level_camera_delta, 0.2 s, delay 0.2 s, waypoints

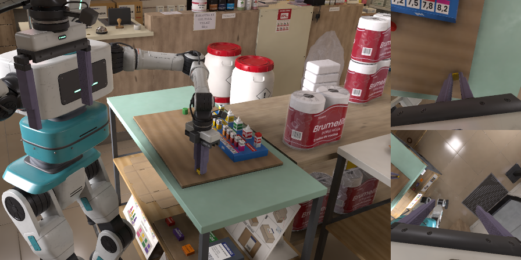R -259 330 720, 0 100 0, -49 0 -87, 128. L 43 753 1172, 0 100 0, 66 0 -75, 19. Base. Camera 788, 1 45 89, 100 -3 0

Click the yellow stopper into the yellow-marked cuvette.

R500500500 L502479511500500500493 B499500500
